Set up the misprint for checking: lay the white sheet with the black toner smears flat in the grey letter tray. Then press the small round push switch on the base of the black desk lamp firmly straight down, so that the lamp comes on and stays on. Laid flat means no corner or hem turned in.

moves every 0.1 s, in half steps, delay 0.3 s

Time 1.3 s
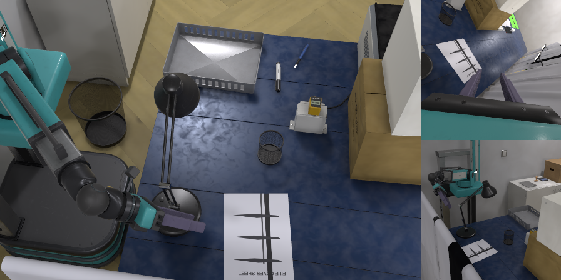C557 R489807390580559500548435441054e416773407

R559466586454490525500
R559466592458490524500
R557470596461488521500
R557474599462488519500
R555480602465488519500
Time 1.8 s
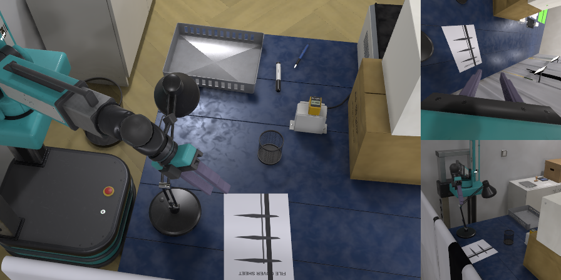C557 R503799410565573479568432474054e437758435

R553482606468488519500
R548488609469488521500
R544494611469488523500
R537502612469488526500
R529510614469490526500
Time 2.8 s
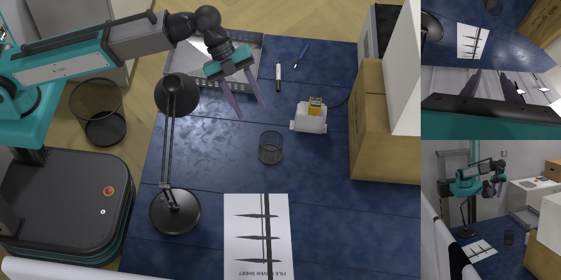C557 R526795466540573445592467523054e473752502

R491538594486492523500
R490532574492492517500
R491524553495494511500
R495514531496496507500
R498508517499498504500
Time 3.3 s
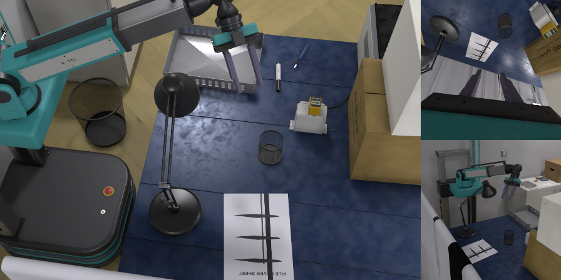C557 R525804493527571435594495533054e482761532

hold
hold
hold
hold
R500504500
R500514500e500514500
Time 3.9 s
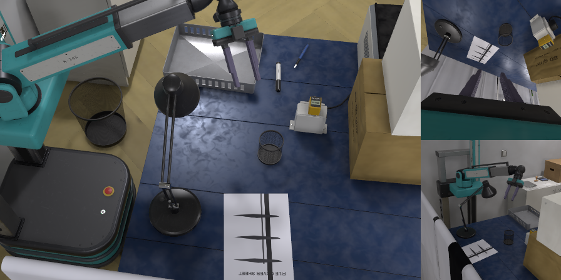C557 R524807499525571434594500535054e483764540

R500524500e499524501
R500534500e499534501
R500540500e499540501
R500548500e500548500
R500556500e499554501
R500550500e500550500
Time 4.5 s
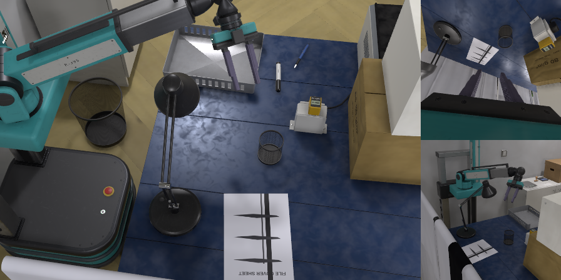C557 R524812499525571434594500535054e483769540

R500546500e500546500
R500542500e500542500
R500542500e500542500
R501540499e500540500
R501542499e500542500
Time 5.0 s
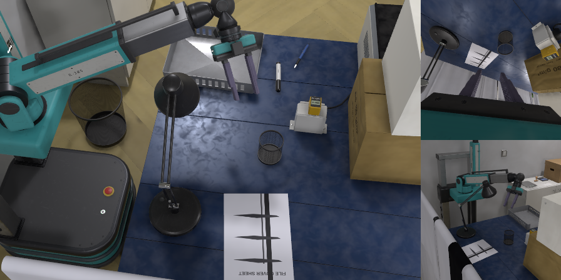C557 R524825499525571434594500535054e483782540

R500544500e500544500
R500544500e499544501
R500544500e500544500
R500546500e500546500
R500546500e500546500
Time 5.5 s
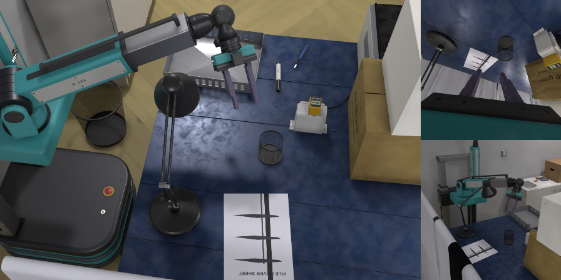C557 R524836499525571434594500535054e483793540

R501544501e500544500
R500542500e500542500
R500540500e500540500
R500538500e499538499
R500542500e500542500
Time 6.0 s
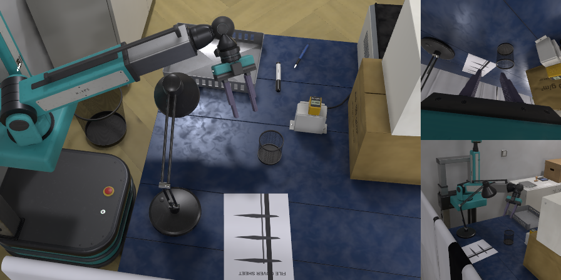C557 R524848499525571434594500535054e483805540

R500542500e500542500
R500536500e499536501
R500540500e500540500
R500536500e500538500
R500540500e500540500
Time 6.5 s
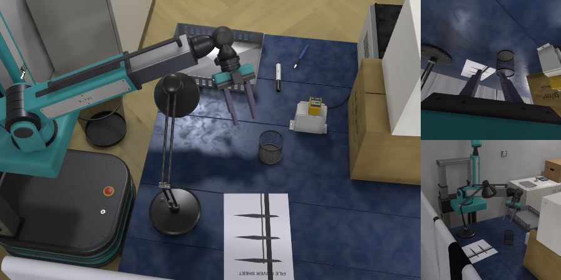C557 R524859499525571434594500535054e483815540

R500538500e500540500
R500536500e500536500
R500526500e500528500
R500516500
hold
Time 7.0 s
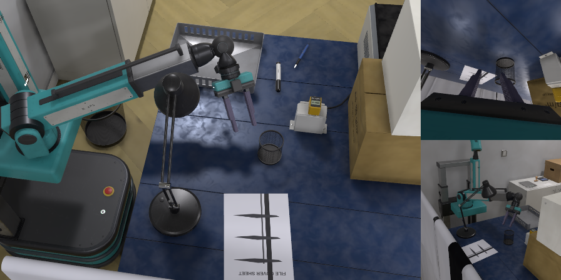C557 R524869499525571434594500535054e483825540

hold
hold
hold
R498502496
R491506480500502500500
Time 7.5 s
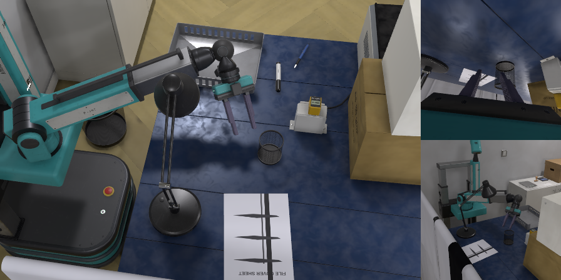C557 R524872499525571434594500535054e483829540

R481512459499504501500
R473518430497508500500
R472518407496512499500
R481514393494516497500
R492506390491516497500
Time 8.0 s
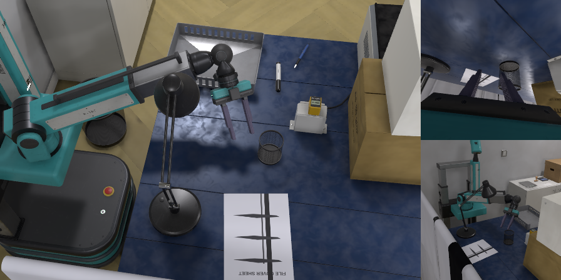C557 R521874493523570433594501533054e482830537

R502500388491516497500
R510498388490514496500
R516500388489514497500
R520502389487514499500
R526502392487512499500
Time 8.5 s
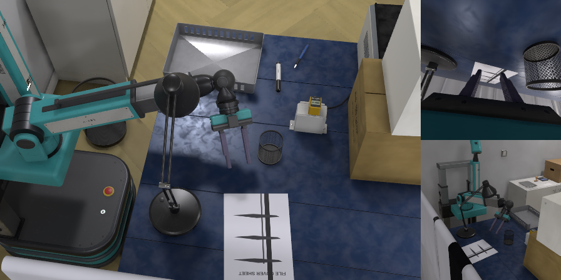C557 R518876465516566426598500520054e482835518

R527506393489512497500
R529514395490512499500
R529520397494512500500
R529526400501510501500
R525532405507510501500
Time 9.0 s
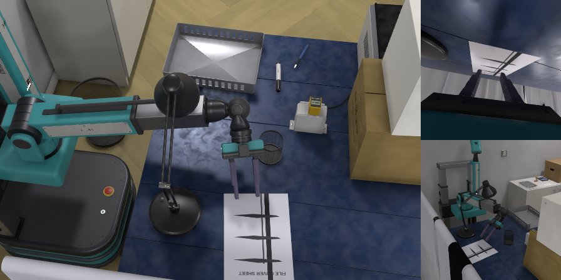C557 R524877437507558419600500509054e493840498

R518532426517508500500
R510526452523506499500
R505516477520504500500
R503510491516502498500
R501504499
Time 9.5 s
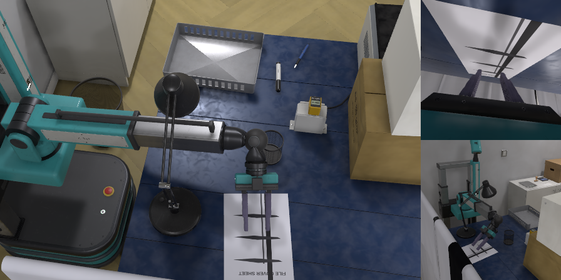C557 R530885414499563423600501500054e506844476

R500502497504500498500
hold
hold
hold
hold
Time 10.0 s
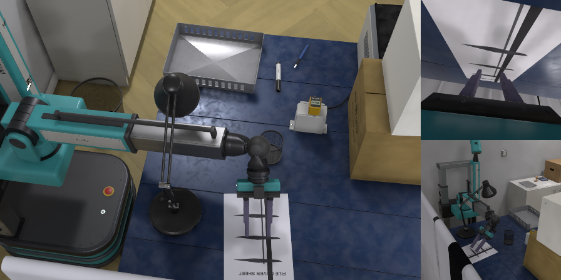C557 R530886412499571429600500498054e507841468

R500506500
R500510500
R500512500
R500512500501500501500
R500512500
R500512500
R500510500
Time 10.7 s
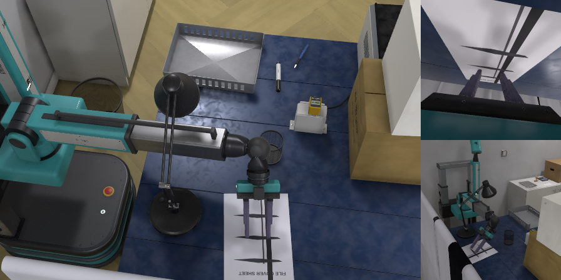C557 R530888412499571429600500498054e507842468

R500510500
R500510500
R500500500
hold
hold
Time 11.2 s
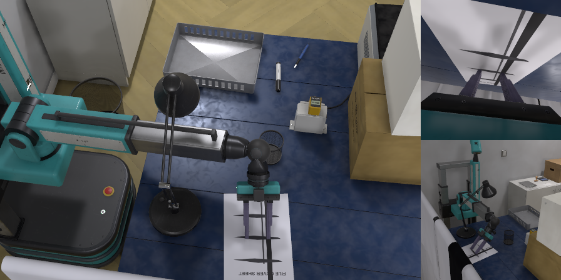C557 R530891412499571429600500498054e507844467

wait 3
R500504500
R501508499500502500490
R501508499500502500490
R500508497500500500490
hold
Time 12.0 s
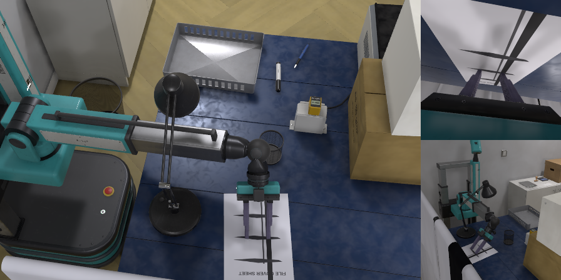C557 R530891412499571429600500498054e507844467

R500508500
R500508500501500501490
R501508499501500501490
R501508499501500501490
R500508500501500499490
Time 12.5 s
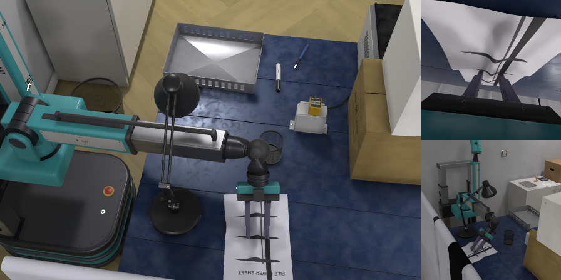C557 R530890412498570429600500498037e507845467

R500508500501500499490
R501508499501500501490
R501508499501500501492
R500508500501500501492
R499508501503500500495
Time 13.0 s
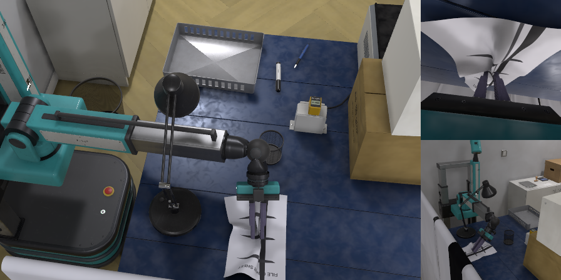C557 R530890412499570429600500498017e507845468

hold
hold
hold
hold
hold
